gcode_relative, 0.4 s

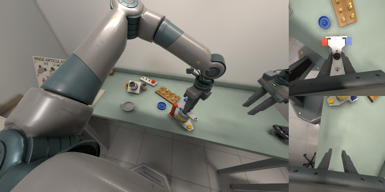R 602 -317 171, 0 1 -100, 97 26 0, 38. L 513 -53 125, 0 0 -100, 84 -54 0, 35. Base. Head 25 47. Camera 128 32 563, 62 29 -73, 43 -90 0

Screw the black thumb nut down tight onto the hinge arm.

T2 G91 G1 X0.3 Y0.8 Z-0.2 A0.0 B0.0 C0.0 S0.0
